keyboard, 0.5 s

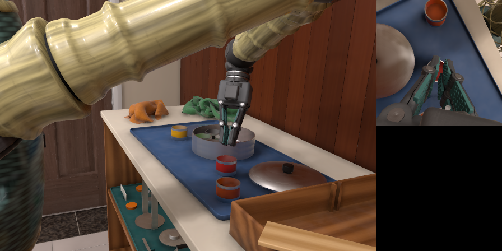R 110 285 882, -15 91 -40, -94 0 35, 9. Camera 386, 1 28 96, 100 -3 0

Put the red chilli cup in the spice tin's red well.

> f8 s12 e1
